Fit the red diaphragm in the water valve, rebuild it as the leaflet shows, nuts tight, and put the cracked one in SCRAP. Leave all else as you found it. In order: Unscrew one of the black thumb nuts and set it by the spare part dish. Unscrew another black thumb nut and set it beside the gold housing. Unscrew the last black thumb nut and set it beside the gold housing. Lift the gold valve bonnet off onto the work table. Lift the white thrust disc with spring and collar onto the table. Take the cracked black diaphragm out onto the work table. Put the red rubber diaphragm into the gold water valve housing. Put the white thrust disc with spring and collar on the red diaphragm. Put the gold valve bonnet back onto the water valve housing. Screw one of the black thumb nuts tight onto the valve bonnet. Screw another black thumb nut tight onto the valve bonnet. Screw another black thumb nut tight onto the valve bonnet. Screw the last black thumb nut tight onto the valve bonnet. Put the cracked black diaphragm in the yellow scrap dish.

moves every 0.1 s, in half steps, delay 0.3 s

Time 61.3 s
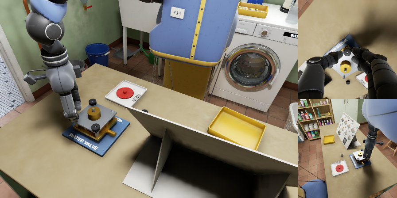C541 R446610360501600500477500597025t500476676i515523678m485523678e400489454

R501498502500598500500
R501498502500596500500
R502498503501598502500e488524496
R502498503501596502500
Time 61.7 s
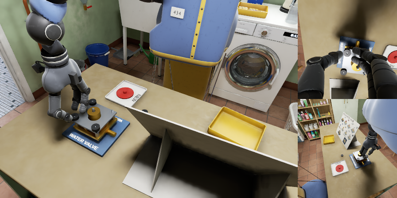C541 R446610360501600500547500588025t500476676i515523678m485523678e397493454

R504496502500596500500e492518499
R502498503500596500500
R502496503500598500500
R504498502501598502500e491524494
